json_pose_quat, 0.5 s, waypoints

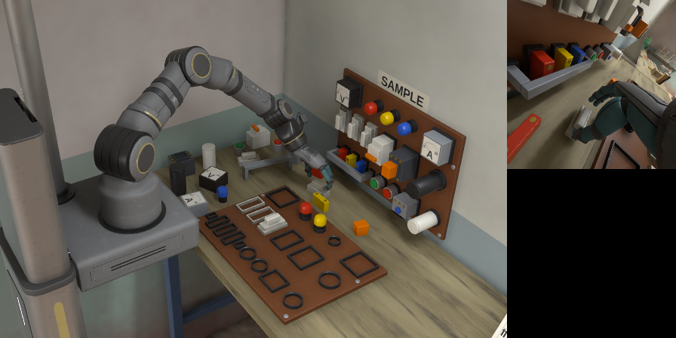R 600 14 48, 25 5 -97, 17 -99 -1, 57, tips 12 4 105, 17 74 105, 4 75 105. Base. Camera -361 -1138 1081, 45 70 -56, 84 -54 0
{"arm": {"position": [0.600, 0.014, 0.048], "rotation": [0.013, -0.988, -0.083, -0.127], "gripper": 0.057, "thumb": [0.012, 0.004, 0.105], "index": [0.017, 0.074, 0.105], "middle": [0.004, 0.075, 0.105]}, "base": [0.000, 0.000, 0.000]}

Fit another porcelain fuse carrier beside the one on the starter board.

{"arm": {"position": [0.601, 0.014, 0.054], "rotation": [0.032, -0.921, -0.383, -0.071], "middle": [0.004, 0.074, 0.105]}}
